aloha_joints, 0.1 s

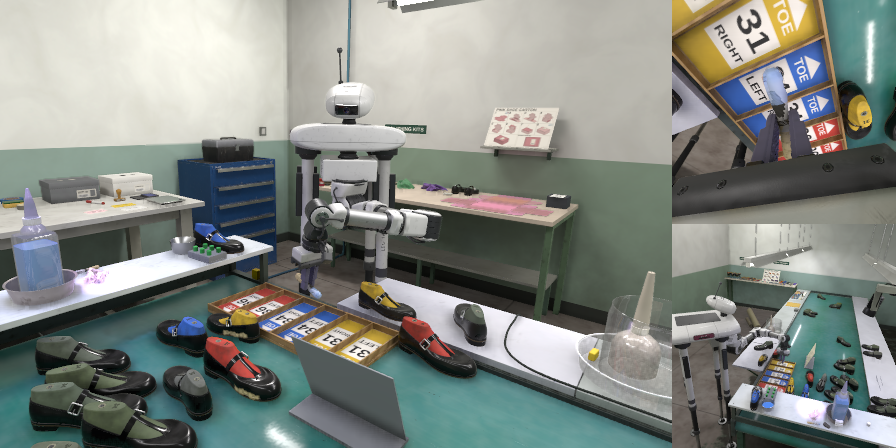R joints -39 90 79 114 74 95 -113, 627 -160 861, -17 -13 -98, 59 -81 0, 14. Torso joints 527. Base. Camera 1774 -180 1326, -97 8 -24, 8 100 2
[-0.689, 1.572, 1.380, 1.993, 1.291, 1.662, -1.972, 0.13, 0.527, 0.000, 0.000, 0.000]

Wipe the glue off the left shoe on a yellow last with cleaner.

[-0.575, 1.570, 1.350, 2.030, 1.235, 1.637, -2.096, 0.00, 0.531, 0.000, 0.000, 0.000]
